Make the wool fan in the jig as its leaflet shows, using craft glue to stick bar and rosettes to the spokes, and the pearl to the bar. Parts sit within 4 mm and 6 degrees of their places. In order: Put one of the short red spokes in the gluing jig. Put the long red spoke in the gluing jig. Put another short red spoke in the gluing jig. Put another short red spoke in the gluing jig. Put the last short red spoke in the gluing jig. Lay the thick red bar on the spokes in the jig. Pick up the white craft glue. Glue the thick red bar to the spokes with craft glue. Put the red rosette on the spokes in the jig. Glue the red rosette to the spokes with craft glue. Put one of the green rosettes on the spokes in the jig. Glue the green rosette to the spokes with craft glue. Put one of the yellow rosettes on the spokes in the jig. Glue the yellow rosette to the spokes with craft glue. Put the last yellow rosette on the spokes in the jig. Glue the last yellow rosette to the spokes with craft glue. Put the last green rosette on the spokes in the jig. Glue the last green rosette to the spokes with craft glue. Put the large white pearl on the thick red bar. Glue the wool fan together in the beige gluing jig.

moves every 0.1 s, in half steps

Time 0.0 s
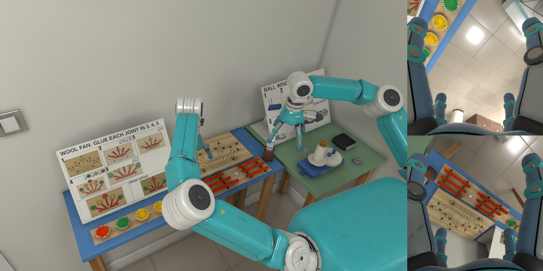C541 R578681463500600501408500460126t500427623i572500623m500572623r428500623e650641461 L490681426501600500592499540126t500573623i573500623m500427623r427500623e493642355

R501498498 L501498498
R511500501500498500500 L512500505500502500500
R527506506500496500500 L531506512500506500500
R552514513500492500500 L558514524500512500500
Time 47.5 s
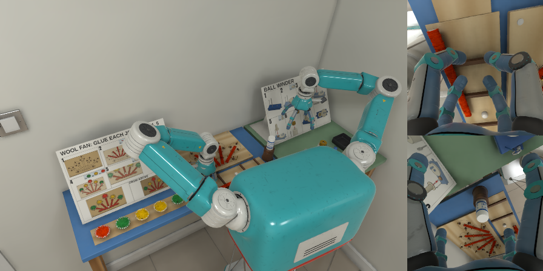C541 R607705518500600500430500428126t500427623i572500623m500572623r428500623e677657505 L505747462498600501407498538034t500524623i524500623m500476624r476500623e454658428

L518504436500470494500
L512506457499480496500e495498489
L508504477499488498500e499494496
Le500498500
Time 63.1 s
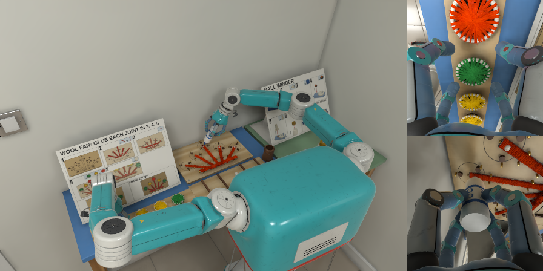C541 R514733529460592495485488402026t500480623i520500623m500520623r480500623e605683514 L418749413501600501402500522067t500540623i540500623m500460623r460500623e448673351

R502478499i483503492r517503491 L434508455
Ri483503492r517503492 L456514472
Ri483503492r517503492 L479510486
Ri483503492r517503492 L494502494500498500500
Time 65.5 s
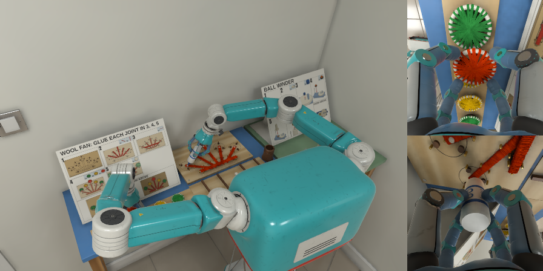C541 R495735495460591494485488402026t500480623i520500623m500520623r480500623e588680503 L437747426499600500403499522050t500532623i532500623m500468623r468500623e445671356

R502500499i483504492r517504492 L601498565
R502484499i483504492r517504492 L599498564501502498500
R504470501i483504492r517504492 L601498565
R521458508501500496500i483504492r517504492 L603496565e486478605
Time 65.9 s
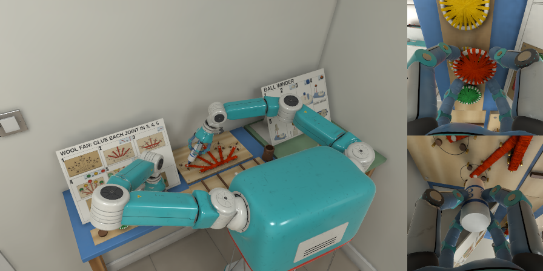C541 R496731496460592495485488402026t500480623i520500623m500520623r480500623e589679503 L459747440500600500403500523050t500531623i532500623m500468623r468500623e441668372

R547454517502500491500i483504492r517504492 L601496565500500500500
R578456522503500489500i483504492r517504492e556460533 L601496565
R603464523502500487500i483504492r517504492e577456541 L600498568
R618470523501500483500i483504492r517504492e586464541 L597498571
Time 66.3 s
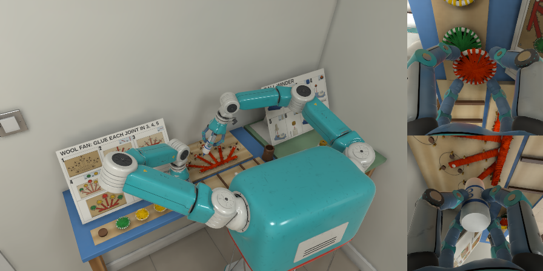C541 R514723500468595496484491402026t500480623i520500623m500520623r480500623e600671509 L480747455499600500403499523050t500531623i532500623m500468623r468500623e441663399

R619472520501500483500i483504492r517504492e586468535 L590498577
R619472520503500482500i483504492r517504492e588470528 L575498590502502499500
R619474520503500482500i483504492r517504492e588472521 L556496602
R619474520501500483500i483504492r517504492e591476516 L538496610
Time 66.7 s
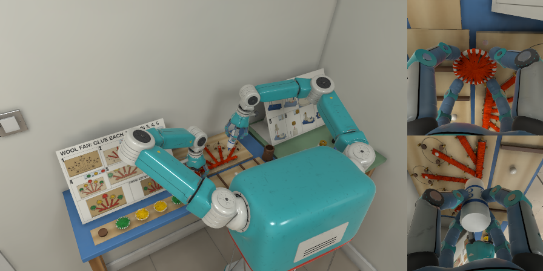C541 R540718505480598498483495402026t500480623i520500623m500520623r480500623e619664515 L495747476499600500403499524050t500531623i532500623m500468623r468500623e450663424

R619474520501500483500i483504492r517504492e591476510 L527498615
R620476522501498483500i483504492r517504492e594480505 L519498618500502500500
R619478520501498483500i483504492r517504492e590484500 L516496621
R615486520501500483500i483504492r517504492e587490497 L513496619
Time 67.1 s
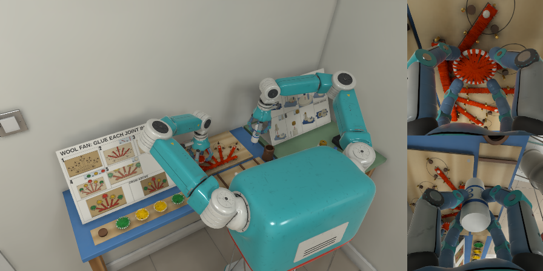C541 R566714510492600499483498402026t500480623i520500623m500520623r480500623e640659516 L499747502500600499403500525050t500531623i532500623m500468623r468500623e462668442

R602494519502500485500i483504492r517504492e577494493 L515498617
R580498515503500489500i483504492r517504492 L513500611
R555500510502500491500i483504492r517504492 L512504601
R528498504i483504492r517504492 L507508579
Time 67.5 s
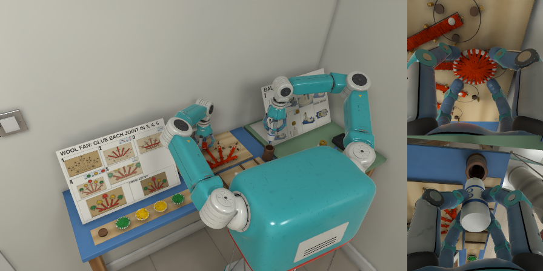C541 R581714513499600500483500402026t500480623i520500623m500520623r480500623e653659515 L502748525500600499403500525050t500531623i532500623m500468623r468500623e478677457

R510498499i483504492r517504492 L506512553
Ri483504492r517504492 L501508525
Ri483504492r517504492
Ri483504492r517504492
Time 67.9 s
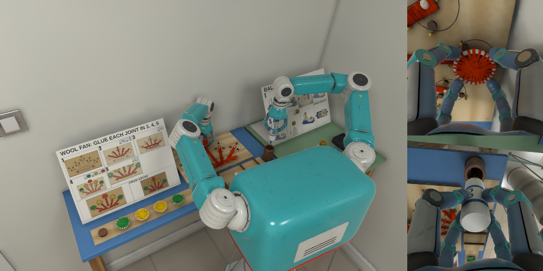C541 R582714513500600500483500402026t500480623i520500623m500520623r480500623e654659515 L503750529500600500403500525050t500531623i532500623m500468623r468500623e485682461

Ri483504492r517504492
Ri483504492r517504492
Ri483504492r517504492 L498500499502500499500
Ri483504492r517504492 L495504497
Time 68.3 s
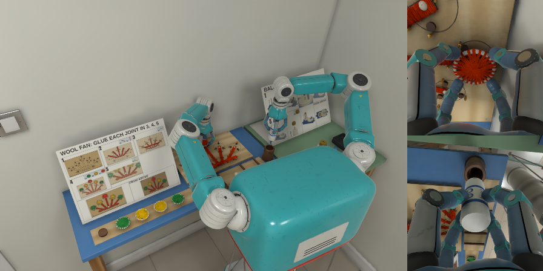C541 R582714513500600500483500402026t500480623i520500623m500520623r480500623e654659515 L502750530500600501403500525050t500531623i532500623m500468623r468500623e485681461

Ri483504492r517504492 L497508497
Ri483504492r517504492 L499508498499500498500
Ri483504492r517504492 L501506498
Ri483504492r517504492 L499508498
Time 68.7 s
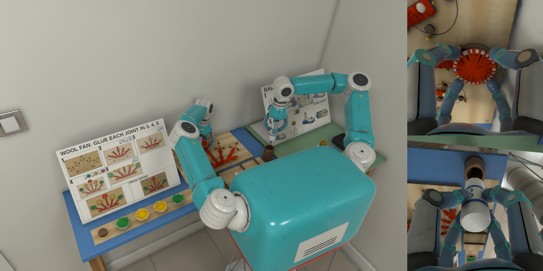C541 R582714513500600500483500402026t500480623i520500623m500520623r480500623e654659515 L502751529501600501403501525049t500531623i533500623m500469623r468500623e484682461

Ri483504492r517504492 Lt500497499i497501499m501501500r502501500
Ri483504492r517504492
Ri483504492r517504492 Li497501500m501501500r502501500
Ri483504492r517504492 Li497501500r502501500
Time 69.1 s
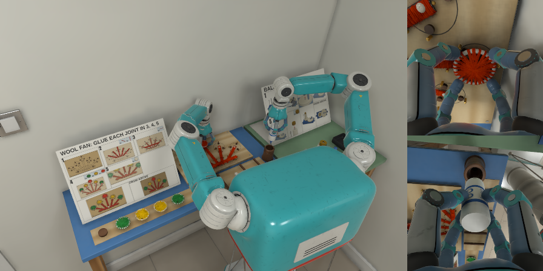C541 R582714513500600500483500402026t500480623i520500623m500520623r480500623e654659515 L502751529501600501403501525049t500531623i533500623m500469622r468500623e484683461

Ri483504492r517504492 Li497501500
Ri483504492r517504492 L499508498i496501499r502501499
Ri483504492r517504492 L499510498m500502500
Ri483504492r517504492 Lm500502501r502500500
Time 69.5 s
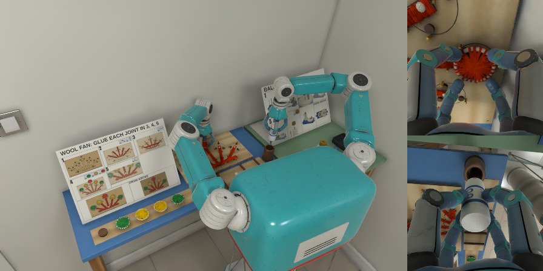C541 R582714513500600500483500402026t500480623i520500623m500520623r480500623e654659515 L502752529502600501403501525046t500529622i530500622m500469621r470500623e484683461

Ri483504492r517504492 Lr501500500
Ri483504492r517504492 Li499500500
Ri483504492r517504492
Ri483504492r517504492
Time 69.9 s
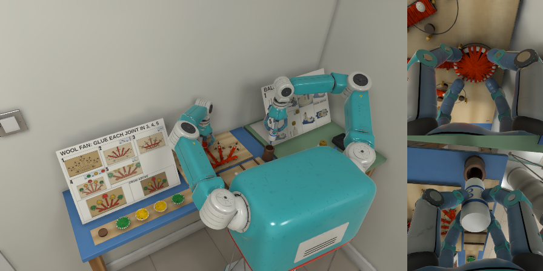C541 R582714513500600500483500402026t500480623i520500623m500520623r480500623e654659515 L502752529502600501403502525045t500529622i530500622m500470621r471500623e484683460

Ri483504492r517504492 L498508499t500502500i502500500m500499501r498500500
Ri483504492r517504492 L498506499t500507501i506500501m500494502r493500501
Ri483504492r517504492 Lt500511501i509500501m500490502r490500501
Ri483504492r517504492 L498504499i508500501m500489502
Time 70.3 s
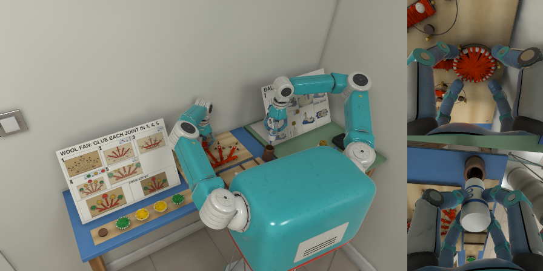C541 R582714513500600500483500402026t500480623i520500623m500520623r480500623e654659515 L502752529502600501403501525055t500537623i536500623m500468621r464500624e484683460

Ri483504492r517504492 L499494498m500488502r494500500
Ri483504492r517504492 L500484494i503500500m500488502
Ri483504492r517504492 L498478471m500494501
Ri483504492r517504492 L493478444m500500499
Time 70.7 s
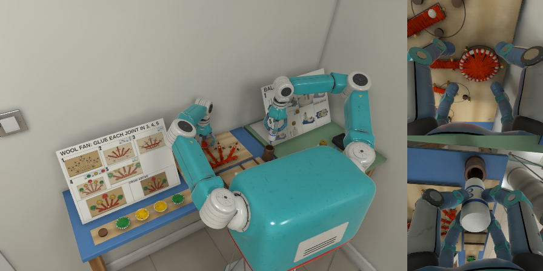C541 R582714513500600500483500402026t500480623i520500623m500520623r480500623e654659515 L502749525501600500403500525069t500540623i540500623m500457624r460500623e481680459

Ri483504492r517504492 L490486411m500502500
Ri483504492r517504492 L487492389500498500500
Ri483504492r517504492 L486496377m500501500
Ri483504492r517504492 L487496374
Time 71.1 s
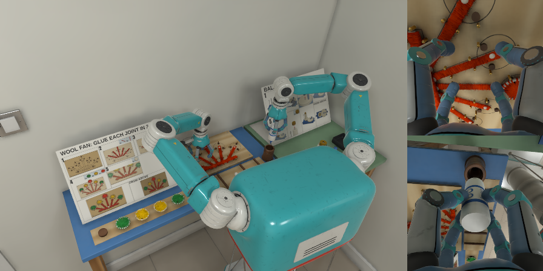C541 R582714513500600500483500402026t500480623i520500623m500520623r480500623e654659515 L499748502500600501403500524067t500540623i540500623m500459623r460500623e464670446

Ri483504492r517504492 L488498376
Ri483504492r517504492 L486498377498498501500e450468425
Ri483504492r517504492 L484498377
Ri483504492r517504492 L480498379
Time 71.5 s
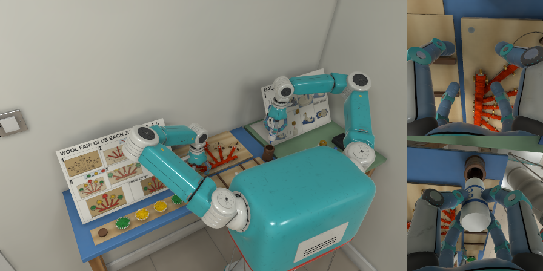C541 R582714513500600500483500402026t500480623i520500623m500520623r480500623e654659515 L495748476500600501403500523067t500540623i540500623m500460623r460500623e453664429

Ri483504492r517504492 L469500384
Ri483504492r517504492 L454500391
Ri483504492r517504492 L442502405500498500500
Ri483504492r517504492 L434504422e472506394
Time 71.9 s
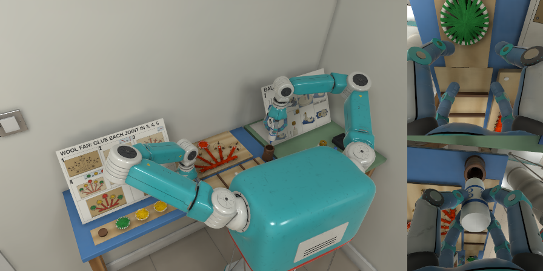C541 R582714513500600500483500402026t500480623i520500623m500520623r480500623e654659515 L486748456500600501403500522067t500540623i540500623m500460623r460500623e443663407

Ri483504492r517504492 L445510443
Ri483504492r517504492 L466514462498500501500
Ri483504492r517504492 L482512481
Rt500509495i483504492r517505492
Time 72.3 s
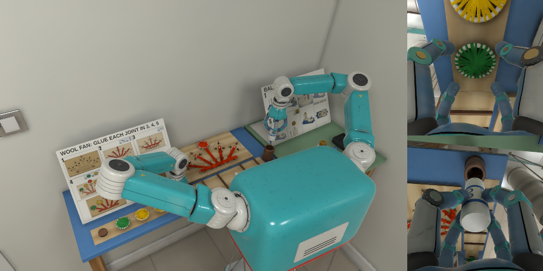C541 R582714513500600500483500402026t500480623i520500623m500520623r480500623e654659515 L477752447500600501402500522067t500540623i540500623m500460623r460500623e440665394

Ri483504492r517505492
Ri483505492r517505492
Rt500509496i483505492r517505492 Lt500495500i496500500m500504500r505500500
Ri483505492r517505492 L499504498i495500500m500505500
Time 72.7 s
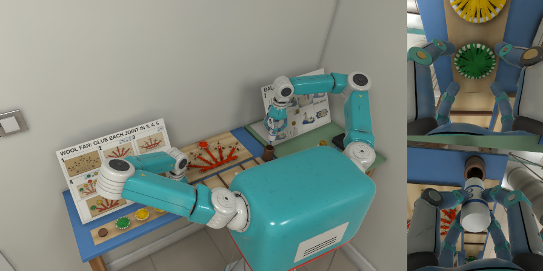C541 R582714513500600500483500402026t500480622i520500623m500520623r480500623e654659515 L477752447500600501402500522063t500538623i539500623m500461623r461500624e440665394

Ri483505492r517505492 L499510498500498500500t500495500i495500500m500505500r505500500
Ri483505492r517505492 L499510498t500494500i495500500m500505500r506500500
Ri483505492r517505492 L500508500t500494500i494500500m500505500r506500500
Ri483505492r517505492 Lt500494500i494500500m500505500r506500500
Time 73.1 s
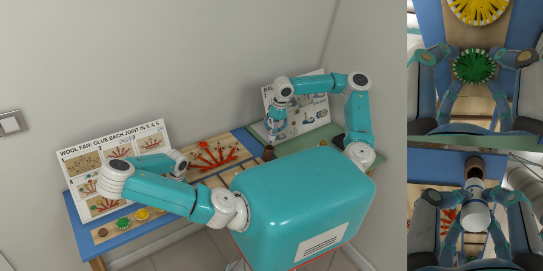C541 R582714513500600500483500402026t500480622i520500623m500520623r480500623e654659515 L477754447500600500402500521052t500531624i533500624m500466623r468500624e440666395

Ri483505492r517505492 Lt500499500i498500500m500502500r506500500
Ri483505492r517505492 Lt500497499i495500499m500504499r504500499
Ri483505492r517505492 L499498498
Ri483505492r517505492 L499488498
Ri483505492r517505492 L502478501
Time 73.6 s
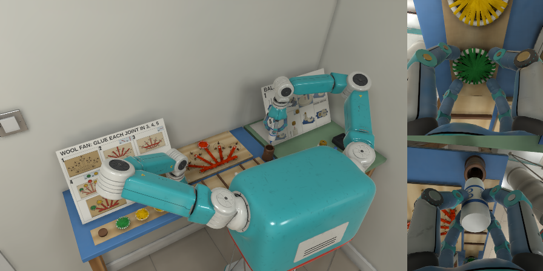C541 R582715513500600500483500402026t500480622i520500623m500520623r480500623e654659515 L477753447500600500402500521050t500531623i533500624m500467623r469500624e440666395

Ri483505492r517505492 L517466514
Ri483505492r517505492 L535462533500498500500
Ri483505492r517505492 L560472559e522478587
Ri483505492r517505493 L580484578500496500500e537480621
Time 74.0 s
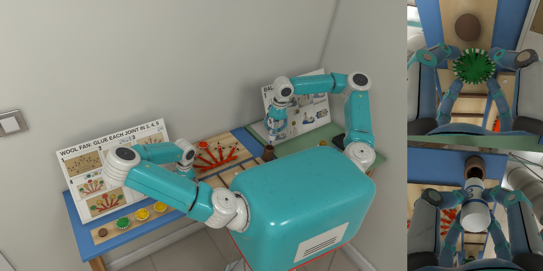C541 R582714513500600500483500402026t500480622i520500623m500520623r480500623e654659515 L484747455500600501402500520050t500531623i533500624m500467623r469500624e442663404

Ri483505492r517505493 L586492589e547490628
Ri483505492r517505492 L583496594499496498500e556498621
Ri483505492r517505492 L580498597499496498500
Ri483505492r517505492 L576496600500496500500
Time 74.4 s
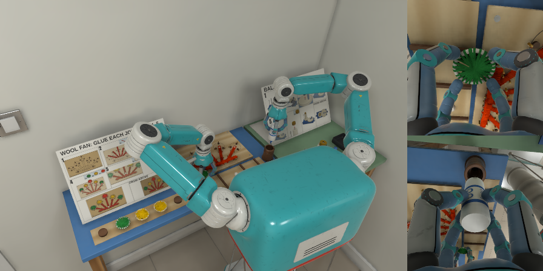C541 R582714513500600500483500402026t500480622i520500623m500520623r480500623e654659515 L504746478501600500401501517050t500531623i533500624m500467623r469500623e454661431

Ri483505492r517505492 L576496600502496499500
Ri483505492r517505492 L574496599502496499500
Ri483505492r517505492 L574498599
Ri483505492r517505492 L577498602502496499500
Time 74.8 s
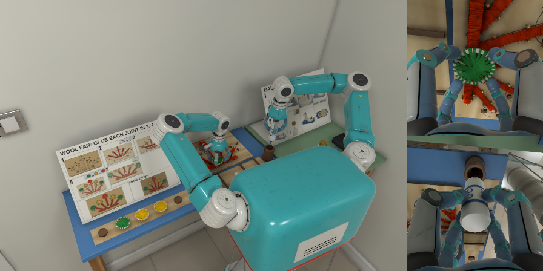C541 R582714513500600500483500402026t500480622i520500623m500520623r480500623e654659515 L521746500501600499401501514050t500531623i533500624m500467623r469500623e471666449

Ri483505492r517505492 L574496601
Ri483505492r517505492 L573496601502496501500
Ri483505492r517505492 L568500594502496501500
Ri483505492r517505492 L564504585502496499500
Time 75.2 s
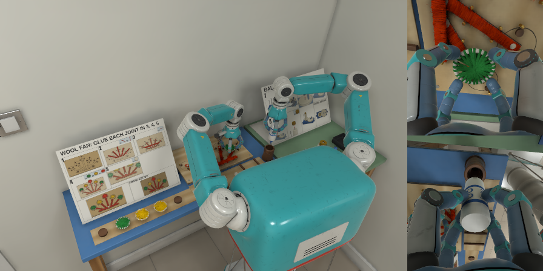C541 R582714513500600500483500402026t500480622i520500623m500520623r480500623e654659515 L536746521500600500401500512050t500531623i533500624m500467623r469500623e493674462

Ri483505492r517505492 L548508567
Ri483505492r517505492 L530510545
Ri483505492r517505492 L515508523502498501500
R499496498i483505492r517505492
